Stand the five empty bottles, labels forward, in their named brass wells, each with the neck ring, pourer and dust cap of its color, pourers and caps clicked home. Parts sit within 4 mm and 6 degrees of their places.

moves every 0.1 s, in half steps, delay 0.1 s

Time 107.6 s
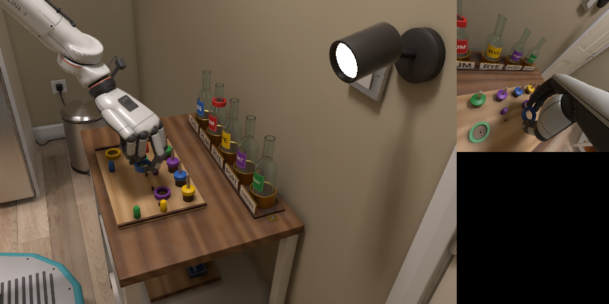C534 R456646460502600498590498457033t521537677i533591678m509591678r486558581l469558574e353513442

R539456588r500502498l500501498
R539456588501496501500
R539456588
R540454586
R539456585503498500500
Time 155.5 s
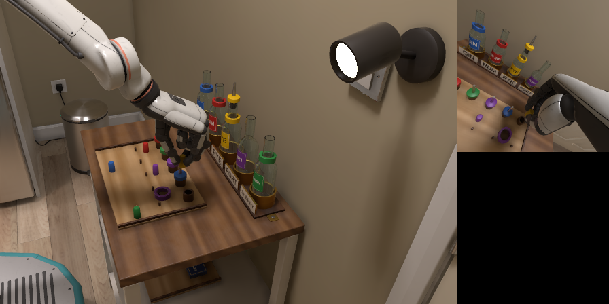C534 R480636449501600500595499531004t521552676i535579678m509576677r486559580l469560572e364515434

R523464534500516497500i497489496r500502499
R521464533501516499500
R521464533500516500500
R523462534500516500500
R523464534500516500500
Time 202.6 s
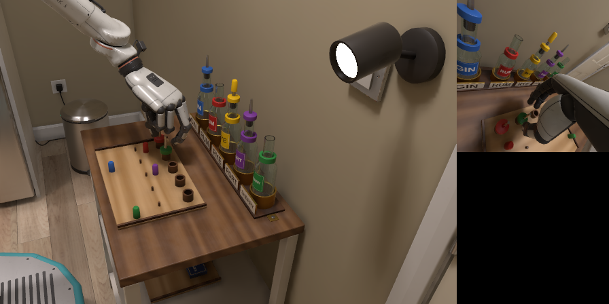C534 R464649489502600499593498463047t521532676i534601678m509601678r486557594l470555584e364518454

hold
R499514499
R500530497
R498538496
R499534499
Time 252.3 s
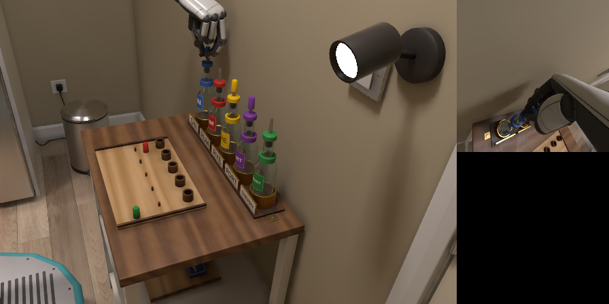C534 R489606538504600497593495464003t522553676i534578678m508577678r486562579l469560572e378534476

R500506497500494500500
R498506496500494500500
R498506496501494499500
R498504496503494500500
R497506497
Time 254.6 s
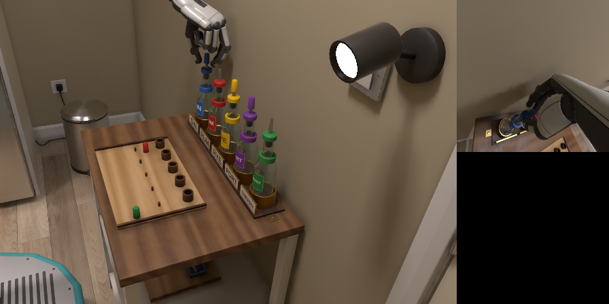C534 R489611538504600498596496473029t521541677i534591678m509592678r486558588l469556580e377532474

R500484497l501500502
R500464497r500500503l501500502
R497436494r500500503l500500503
R494412495r500499502
R481424480500506500500r500499502
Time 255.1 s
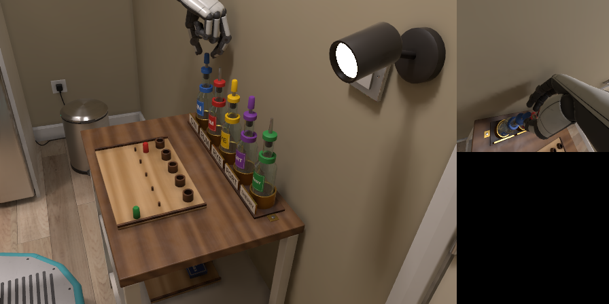C534 R489598537504600498596496473028t521542677i533591678m509592678r486558593l469556584e376531472

R459470456500514500500
R444522443500518500500
R442556441500516503500
R445574444500516503500
R448580444499516501500
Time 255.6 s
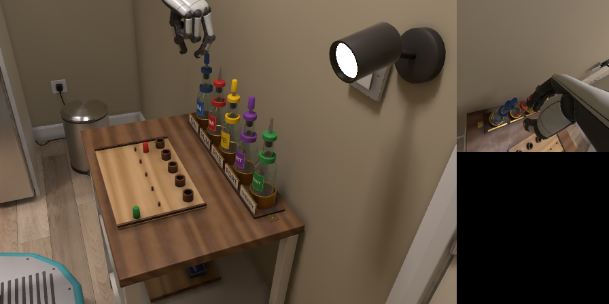C534 R476604524504600499592496460028t521542677i533591678m509592678r486557594l469556584e366522464

R447580446499518501500l501499500
R447576448499516501500
R447576446499516501500
R447578446500516503500
R448576447500516503500
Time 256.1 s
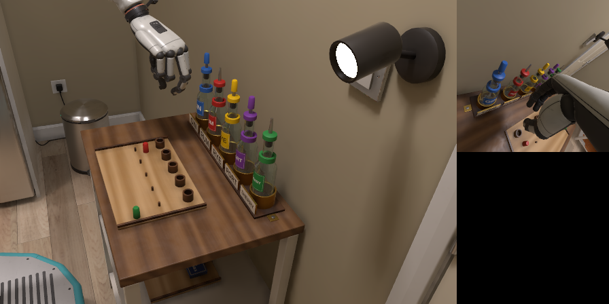C534 R462626510503600499584497446028t521542677i533591678m509592678r486557594l470555585e361519460

R447576446499518501500
R448574447499516501500
R450574448499516501500
R462564459499512501500
R478552477499506501500
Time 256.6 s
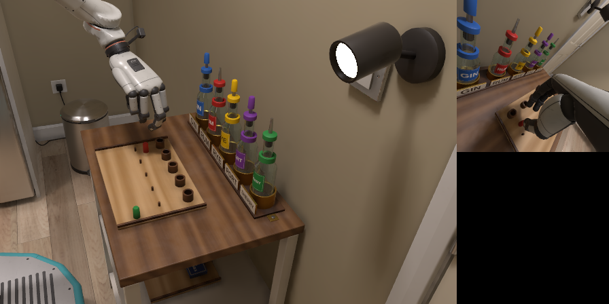C534 R449647497502600499576498435028t521542677i533591678m509592678r486557594l470555585e361519460

R490532491
R496514496
hold
hold
hold
R500514497
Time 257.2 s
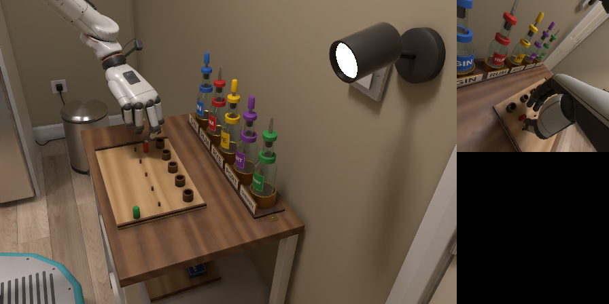C534 R447652496501600498575498434028t521542677i533591678m509592678r486557594l470555585e363520462

R500528497
R500534497
R500532497
R499530499
R499524499
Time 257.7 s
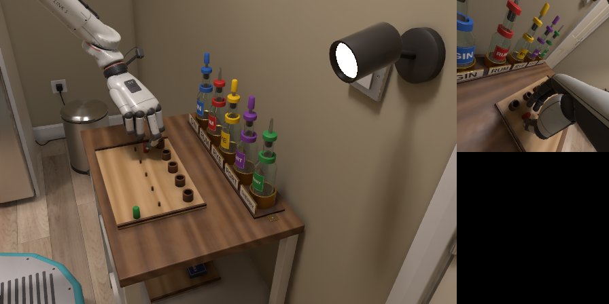C534 R448660496501600498575498434028t521542677i533591678m509592678r486557594l470555585e367523465

R499514499
hold
hold
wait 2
Rt500503500i500496500m500498500
Rt500506500i500494500m500495500
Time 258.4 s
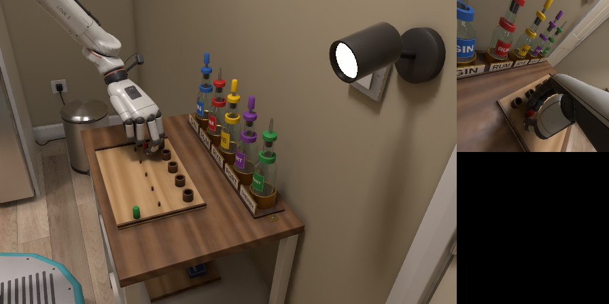C534 R448663496501600498575498434028t521542677i533591678m509592678r486557594l470555585e368523466

Ri500494500
Rt500505500i500494500m500495500
Rt500505500i500494500m500495500
Rt500505500i500494500m500495500
Rt500505500i500494500m500495500
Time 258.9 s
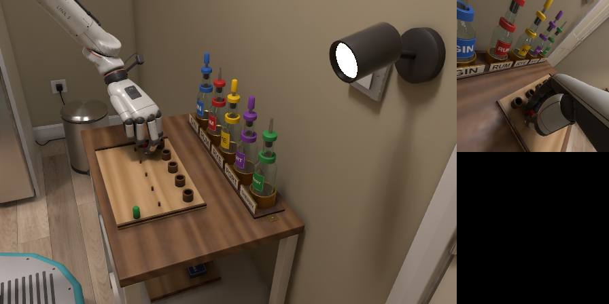C534 R448662496501600498575498434011t521550677i534581679m509584678r486557594l470555585e368523466

Rt500500499i500499499m500495500
Rt501499499m500495500
Rt501505499i500496499m500499500
Rt501514497i499492498m500498498r500501497l500501498
Rt501517495i498491497m500497497r500500496l501500496
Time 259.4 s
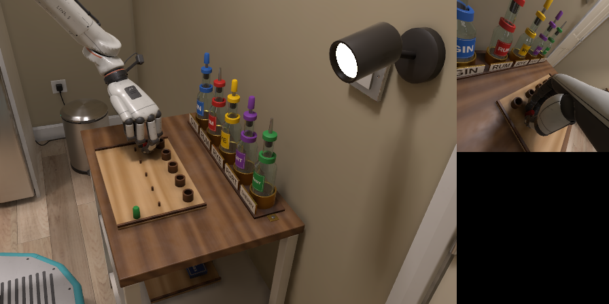C534 R448662496501600498575498434007t521551677i534579678m509579678r486557594l470555585e368523466

R499494499i498492497m500495497r500500496l501501496
R500476500t503513496r500500496l501501496
R504452501i498491497r499500496l501501496
R521430506501496501500r499500496
R540420513501492501500r500501496l500501497
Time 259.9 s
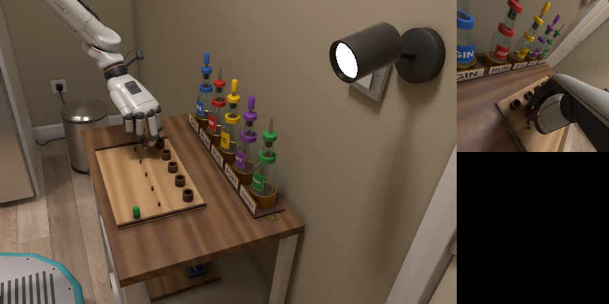C534 R449655496501600499575498434004t520553676i534578678m509580677r486557587l470557578e364521463

R557416520500490500500r500501496l500501497
R566418523500488500500r500501496l500501497
R569420523500486500500t503514496r499501497l500501497
R566420523500486500500i498491497r499502498
R568418524501488499500t503513496r500502498l500501498
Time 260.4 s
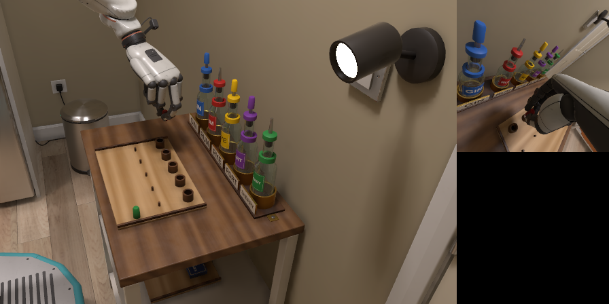C534 R465633502501600499582499443004t521553676i534578678m509580677r486558581l469558573e365520460

R568420524501488499500l500501499
R566422523501486499500r500502499
R566420523501486499500t503515495i497490496m499493497
R568418524501486499500t503514496i497490497m500494498r499501499
R569418523501488499500t503513496i497491497m500495498
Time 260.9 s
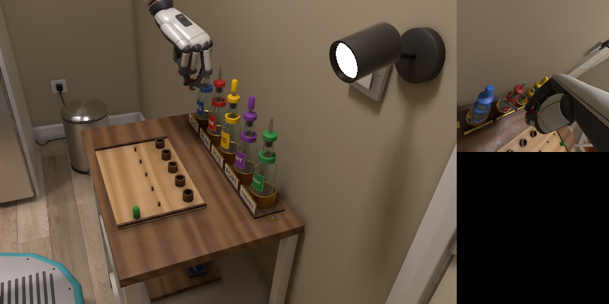C534 R484611509501600499589499454004t521553676i534578678m508579677r486561580l469560572e372524462

R565424521501488499500i498490497
R562434522501488499500
R543472515503490497500t503515495m499494497
R521512506t503517495i497489496m499493497
R507518501t504518494i496488495m500493496
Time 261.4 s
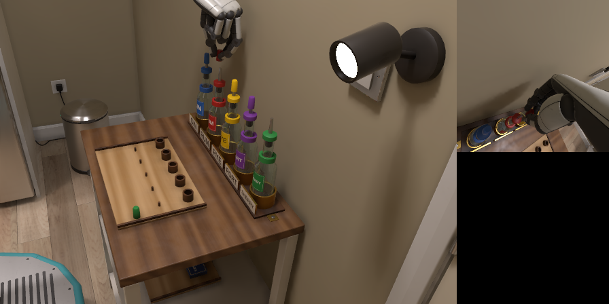C534 R499597515500600499593499463004t521553676i535577679m509579677r485561579l469560572e380530465

R501504499500500497500t503515495i497490496m500494497
Rt504517494i497489495
Rt503513496i498491496m500496498
R497500497
R496502499503500497500
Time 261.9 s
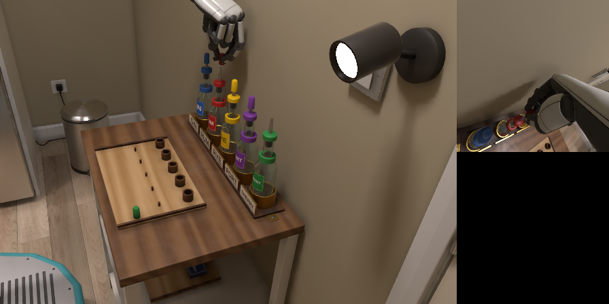C534 R500599515502600499593498463004t521553676i535578678m509579677r485561579l469560572e380530465

R494502497504500496500
R493502496504500496500
R494504497506500497500
R494504497506500497500
R496506496504500496500
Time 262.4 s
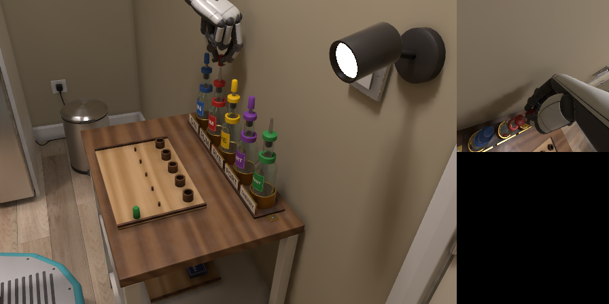C534 R499600515505600503593497463004t521553676i535578678m509580677r485561579l469560572e377527463

R496510496
R497514497
R499520499
R499526499
R497530497
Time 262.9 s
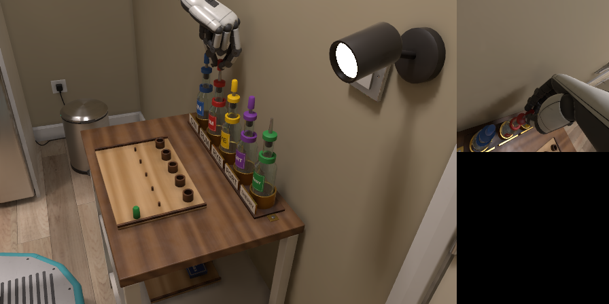C534 R499605515506600504593496463004t521553676i535578678m509580677r485561579l469560572e377527463

R497530497
R500528497t504512496i497490496
R498536496t504514495i497489496m499495498
R497534497t504517495i497489496
R497520497t504519494i497489496m500494498
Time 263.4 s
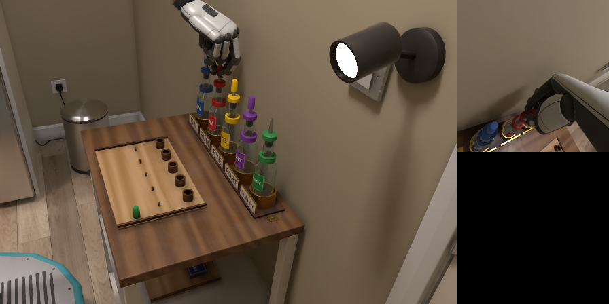C534 R499610515507600504593495463003t522553676i534576677m508579676r485561579l469560572e378527463

R498504496
R498492496t503518494
R497484497i496488496
R497478497t502515495i497489496m499495498
R497474497t502512497i497490497m500496499
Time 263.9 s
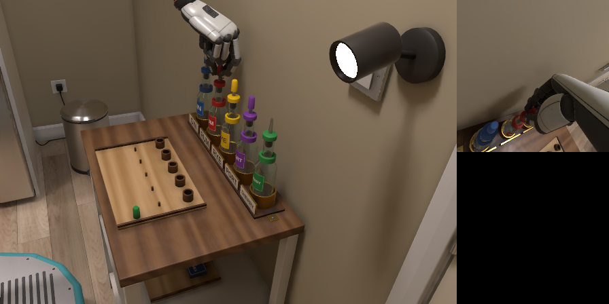C534 R499608515506600504593496463003t522553676i534577678m509579677r485561579l469560572e377527463

R500480497
R500488497m500496498
Rt502513496
hold
R499498499
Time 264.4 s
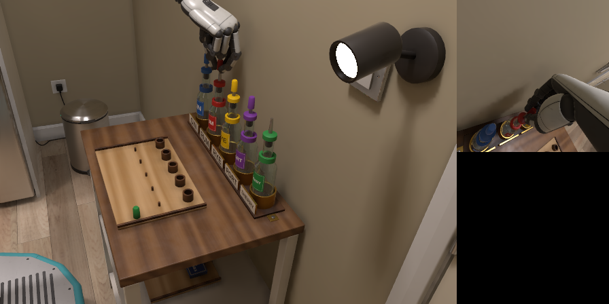C534 R499605515506600504593496463004t522553677i534577679m509579677r485561579l469560572e377527463

hold
hold
R499484499
R499472499
R499468499
R499474499
